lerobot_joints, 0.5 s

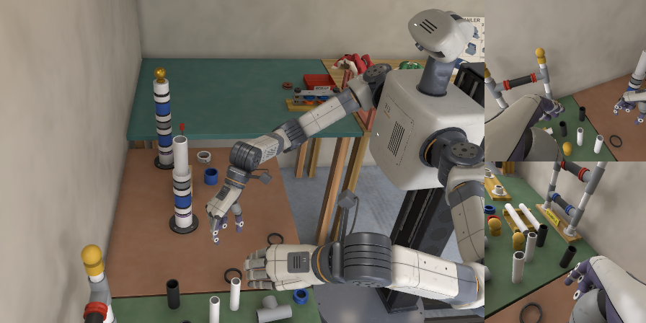R joints 57 0 -49 73 40 -70 28, 627 126 147, -12 24 -96, 88 47 1, 40, tips 15 9 125, 15 84 125, 6 44 74, -10 40 66, -21 39 59. L joints 75 69 -47 75 109 -80 6, 576 415 368, -10 -52 -85, -98 20 -1, 96, tips 15 12 123, 21 -106 124, 4 -106 125, -13 -107 122, -28 -104 102. Torso joints 627. Camera 783 916 1015, -18 -78 -61, -98 19 5
{"right_j1.pos": 56.5, "right_j2.pos": 0.1, "right_j3.pos": -49.4, "right_j4.pos": 72.6, "right_j5.pos": 40.4, "right_j6.pos": -70.4, "right_j7.pos": 27.8, "right_grip.pos": 42, "right_thumb_x.pos": 15.0, "right_thumb_y.pos": 8.9, "right_thumb_z.pos": 124.7, "right_index_x.pos": 14.8, "right_index_y.pos": 84.4, "right_index_z.pos": 125.3, "right_middle_x.pos": 6.2, "right_middle_y.pos": 43.9, "right_middle_z.pos": 74.3, "right_ring_x.pos": -10.0, "right_ring_y.pos": 40.2, "right_ring_z.pos": 65.9, "right_little_x.pos": -21.3, "right_little_y.pos": 39.4, "right_little_z.pos": 59.2, "left_j1.pos": 75.4, "left_j2.pos": 68.8, "left_j3.pos": -47.3, "left_j4.pos": 75.1, "left_j5.pos": 108.6, "left_j6.pos": -80.1, "left_j7.pos": 5.7, "left_grip.pos": 100, "left_thumb_x.pos": 15.1, "left_thumb_y.pos": 12.0, "left_thumb_z.pos": 123.1, "left_index_x.pos": 21.1, "left_index_y.pos": -105.7, "left_index_z.pos": 124.2, "left_middle_x.pos": 4.0, "left_middle_y.pos": -106.2, "left_middle_z.pos": 125.3, "left_ring_x.pos": -12.5, "left_ring_y.pos": -106.9, "left_ring_z.pos": 121.5, "left_little_x.pos": -28.1, "left_little_y.pos": -104.4, "left_little_z.pos": 102.2, "t1.pos": 627.2}

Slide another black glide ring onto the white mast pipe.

{"right_j1.pos": 51.4, "right_j2.pos": -1.4, "right_j3.pos": -59.6, "right_j4.pos": 66.4, "right_j5.pos": 32.7, "right_j6.pos": -58.1, "right_j7.pos": 36.7, "right_grip.pos": 42, "right_thumb_x.pos": 15.1, "right_thumb_y.pos": 8.6, "right_thumb_z.pos": 124.7, "right_index_x.pos": 14.9, "right_index_y.pos": 84.6, "right_index_z.pos": 125.3, "right_middle_x.pos": 6.2, "right_middle_y.pos": 43.9, "right_middle_z.pos": 74.4, "right_ring_x.pos": -10.0, "right_ring_y.pos": 40.1, "right_ring_z.pos": 65.4, "right_little_x.pos": -21.1, "right_little_y.pos": 39.3, "right_little_z.pos": 59.2, "left_j1.pos": 75.3, "left_j2.pos": 68.9, "left_j3.pos": -47.3, "left_j4.pos": 75.2, "left_j5.pos": 108.7, "left_j6.pos": -80.0, "left_j7.pos": 5.7, "left_grip.pos": 100, "left_thumb_x.pos": 15.1, "left_thumb_y.pos": 12.0, "left_thumb_z.pos": 123.1, "left_index_x.pos": 21.1, "left_index_y.pos": -105.7, "left_index_z.pos": 124.2, "left_middle_x.pos": 4.0, "left_middle_y.pos": -106.2, "left_middle_z.pos": 125.3, "left_ring_x.pos": -12.5, "left_ring_y.pos": -106.9, "left_ring_z.pos": 121.5, "left_little_x.pos": -28.1, "left_little_y.pos": -104.4, "left_little_z.pos": 102.2, "t1.pos": 627.6}
